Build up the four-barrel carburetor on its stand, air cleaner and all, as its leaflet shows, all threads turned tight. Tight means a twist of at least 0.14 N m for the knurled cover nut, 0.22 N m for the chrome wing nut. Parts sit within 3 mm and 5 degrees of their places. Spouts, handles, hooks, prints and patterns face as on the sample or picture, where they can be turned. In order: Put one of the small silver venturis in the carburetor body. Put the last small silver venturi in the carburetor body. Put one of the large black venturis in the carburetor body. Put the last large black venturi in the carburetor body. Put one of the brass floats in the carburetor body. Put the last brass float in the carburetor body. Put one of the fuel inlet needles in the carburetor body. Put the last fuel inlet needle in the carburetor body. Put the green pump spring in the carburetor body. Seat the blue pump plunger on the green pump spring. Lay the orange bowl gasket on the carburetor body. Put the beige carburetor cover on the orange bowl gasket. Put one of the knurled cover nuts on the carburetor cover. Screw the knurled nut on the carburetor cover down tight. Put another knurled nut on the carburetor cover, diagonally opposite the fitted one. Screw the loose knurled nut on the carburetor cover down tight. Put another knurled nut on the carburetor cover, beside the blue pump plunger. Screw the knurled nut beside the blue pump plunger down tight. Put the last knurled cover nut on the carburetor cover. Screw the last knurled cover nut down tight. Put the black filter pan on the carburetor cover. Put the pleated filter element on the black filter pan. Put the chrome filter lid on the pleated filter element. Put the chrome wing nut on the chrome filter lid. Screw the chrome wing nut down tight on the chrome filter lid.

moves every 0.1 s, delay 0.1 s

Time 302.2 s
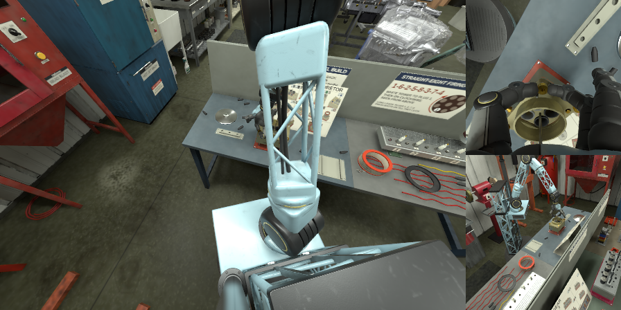C556 R537666401497600505470494595014t500479657i530599675m500516660r470598675e515511323

R500505500
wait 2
R500501499t500502499m500495498
Rt500501500m500498499
Rt500499500m500499500
Rm500501500
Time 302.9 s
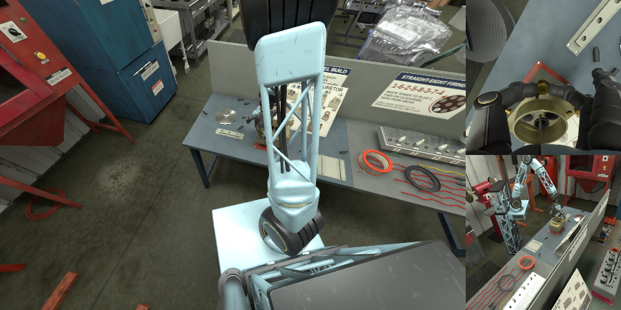C556 R537667401497600505471494595015t500479657i530599675m500517660r470598675e514512324

Rt500498500
Rm500501500
Rt500496500m500502500
Rt500497500m500503500
Rt500499500
Ri500505497r500505497
R500499500500501499500i500514491m500501500r500515491
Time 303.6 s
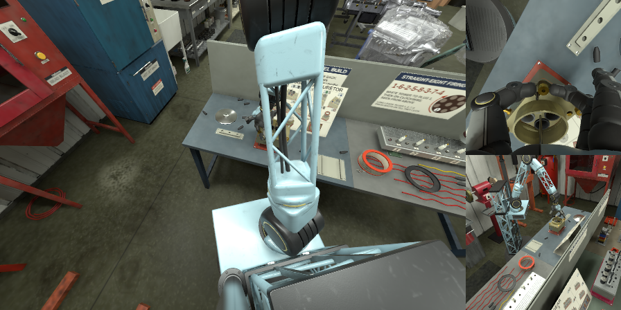C556 R537667401497600505471494595022t500476657i530599675m500521660r470598675e514512324

R500498500500508499500t500500501i500519487r500516490
R501497500501516499500i500518487r500516489
R501498500502520498500i500513490r500512490
R500499500502520498500i500508494r500510492
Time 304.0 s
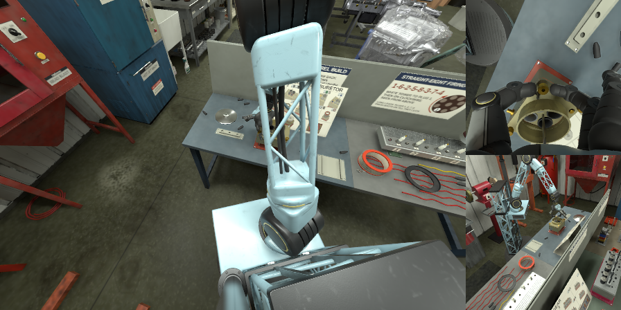C556 R537667401499600506481494598022t500476658i530616664m500522660r470614666e513512323

R499500500502520498500r500507494e481504496
R498500500502519498500i500502498
R489500501501513498500
R481500501500507499500r500501499
